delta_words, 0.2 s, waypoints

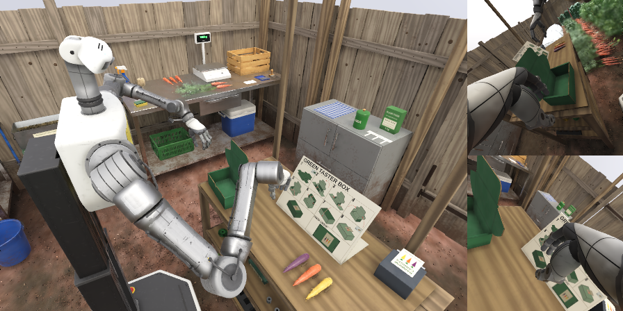R 176 723 788, 5 99 10, 54 -11 84, 43, tips 14 21 135, 25 81 135, 7 81 136, -11 81 131. L -176 754 1179, 14 99 -10, -80 17 58, 47, tips 13 -19 134, 25 -82 135, 6 -83 135, -12 -83 131. Base. Camera 1822, 0 57 82, 100 0 0

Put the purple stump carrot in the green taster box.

R right 6 down 9 near 13 cw 9 open 1t500500500i500500500m500500500r500500500 L right 0 close 1t500500499i500499500m500500500r500500500 B500500500
